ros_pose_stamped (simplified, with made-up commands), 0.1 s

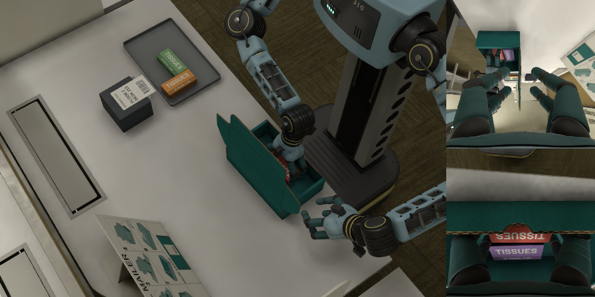R 370 111 772, 14 1 -99, -7 100 0, 101, tips 19 -59 132, 19 58 132, -19 57 132, -19 -58 132. L 457 334 965, 9 -70 -71, 100 9 3, 32, tips 19 24 131, 19 -24 131, -19 -24 131, -19 24 131. Base. Camera 948 687 2316, -27 -41 -87, -82 57 -2
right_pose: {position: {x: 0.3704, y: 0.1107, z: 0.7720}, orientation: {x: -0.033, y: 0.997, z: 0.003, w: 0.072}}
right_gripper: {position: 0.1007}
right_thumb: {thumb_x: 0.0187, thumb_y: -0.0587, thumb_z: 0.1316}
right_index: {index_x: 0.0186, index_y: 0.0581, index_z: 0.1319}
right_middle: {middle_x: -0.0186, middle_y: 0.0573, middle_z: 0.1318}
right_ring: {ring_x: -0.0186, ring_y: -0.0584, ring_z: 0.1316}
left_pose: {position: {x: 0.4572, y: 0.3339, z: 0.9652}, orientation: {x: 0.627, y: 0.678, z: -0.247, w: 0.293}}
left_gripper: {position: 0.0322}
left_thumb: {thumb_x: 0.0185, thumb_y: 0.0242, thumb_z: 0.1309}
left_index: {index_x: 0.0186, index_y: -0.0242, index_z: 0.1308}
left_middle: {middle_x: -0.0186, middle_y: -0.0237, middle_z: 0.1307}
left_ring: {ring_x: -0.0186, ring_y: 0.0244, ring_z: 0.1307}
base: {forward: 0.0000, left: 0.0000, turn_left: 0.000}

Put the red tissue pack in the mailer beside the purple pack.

right_pose: {position: {x: 0.3708, y: 0.1103, z: 0.7744}, orientation: {x: -0.033, y: 0.997, z: 0.002, w: 0.070}}
right_gripper: {position: 0.1032}
right_thumb: {thumb_x: 0.0187, thumb_y: -0.0610, thumb_z: 0.1316}
right_index: {index_x: 0.0186, index_y: 0.0604, index_z: 0.1319}
right_middle: {middle_x: -0.0186, middle_y: 0.0595, middle_z: 0.1318}
right_ring: {ring_x: -0.0186, ring_y: -0.0606, ring_z: 0.1315}
left_pose: {position: {x: 0.4575, y: 0.3339, z: 0.9652}, orientation: {x: 0.626, y: 0.679, z: -0.247, w: 0.293}}
left_gripper: {position: 0.0327}
left_thumb: {thumb_x: 0.0185, thumb_y: 0.0244, thumb_z: 0.1310}
left_index: {index_x: 0.0186, index_y: -0.0241, index_z: 0.1305}
left_middle: {middle_x: -0.0186, middle_y: -0.0238, middle_z: 0.1305}
left_ring: {ring_x: -0.0186, ring_y: 0.0245, ring_z: 0.1307}
